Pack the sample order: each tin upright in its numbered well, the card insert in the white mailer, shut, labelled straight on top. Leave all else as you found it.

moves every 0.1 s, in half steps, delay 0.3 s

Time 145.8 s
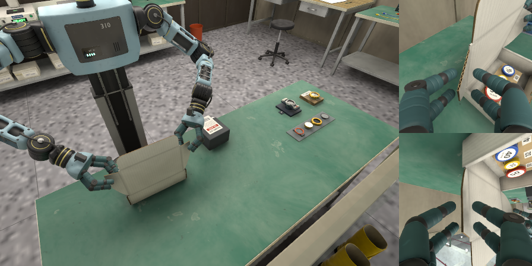C545 R423642344585552491510500599026t519477631i519519630m481521631r481480631e316571375 L485642381467554423408500539026t519520630i519478630m481474630r481519630e499607500

R462470472454506475500i500501500 L542472519456496472500t500501500
R489468460443510477500 L538470488451492463500
R518468455439512479500 L528470462452488459500
R524476465456512487500 L516478459466490468500
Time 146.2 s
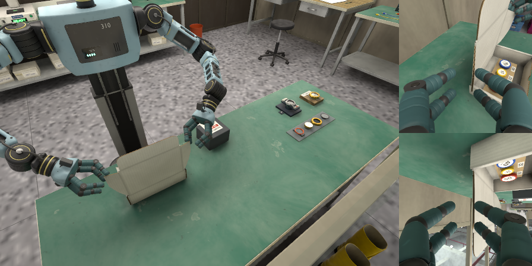C545 R415638341588546493503510599027t519478631i519521631m481522631r481479631e308576379 L492638386464547420412510546027t519522631i519478631m481478631r481521631e499606507

R518488479475508493500 L507486475
R505494494
Lr500501500
hold
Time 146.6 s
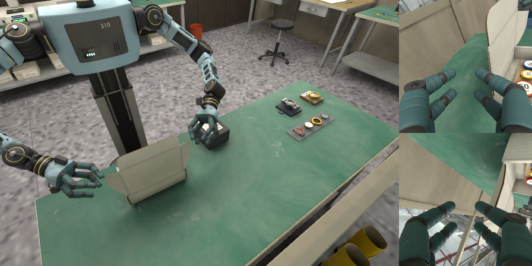C545 R417634334592532476510538592028t519478631i519522631m481522631r481478631e306586383 L497634381476533409415538536028t519522631i519478631m481478631r481521631e496610506

hold
R506500511t500505500i500495500m500496500r500505500 L488502497499500502500t500496500i500504500m500505500r500496500
R512502518 L478502495497500501500
R518500523t500505500m500496500r500505500 L471502491t500496500i500504500m500505500
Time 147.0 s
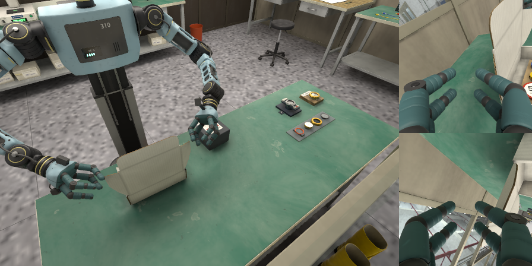C545 R417633334592531474512540591028t519478631i519522631m481522631r481478631e306586383 L497633380477532408415540535028t519522631i519478631m481478631r481522631e496610506

R521500522500502500500t500505500i500495500m500496500r500505500 L471500491t500496500i500504500m500505500r500496500
R520498524t500501500i500499500m500499500r500501500 L471500496t500496500i500504500r500496500
R516500529t500506498i500490497m500491497r500510497 L469498501t500501500i500501500m500501500r500500501
R509498528t500501500i500498500m500497500r500501500 L471498507t500495498i500509497m500509496r500492497
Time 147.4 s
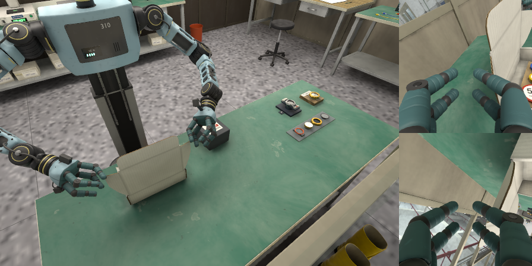C545 R419633336592531474512540591018t519483631i519517631m481518631r481483631e306587383 L494634379477531408415540534020t519518631i519482631m481483631r481518631e495611506

R505498528t500505499i500493498m500493498r500508498 L471498511t500489496i500517493m500518492r500484493
R503498528t500509497i500488495m500488495r500513495 L472498509t500484493i500523489m500523488r500478489
R506498527t500499501i500504502m500502501r500498501 L474498510t500488495i500517491m500517491r500484492
R506500527i500508503r500494502 L474498508t500506503i500490504m500491504r500508504
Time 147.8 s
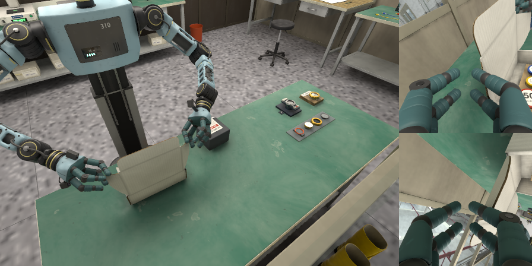C545 R422634340591531474512540591008t519487630i519511630m481513630r481488630e306589384 L489634379477531408415540534011t519514630i519487630m481488630r481512630e496611506

R508500527i500512504 L473498506t500507504i500489505m500490504r500511505
R509500528i500510503 L472498505r500513506
R514498528501500498500i500508503 L469500501501500503500r500512505
R514500522512498497500i500506502 L472500499503502512500m500498501
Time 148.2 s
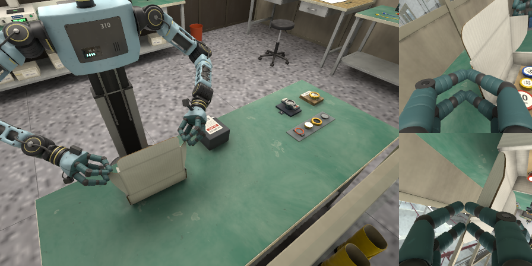C545 R423634344591531474512540591006t519487631i519510630m481512630r481489630e305590385 L485634380477531408415540534000t519509629i519494628m481493628r481507628e495611508

R515500515526494496500 L478502495511504525500
R515500506544492493500 L491502491519508541500r500504501
R514502498559490496500 L499504488527510553500m500501500r500503501
R510504491569488498500i500504501 L503504488532512560500r500503501
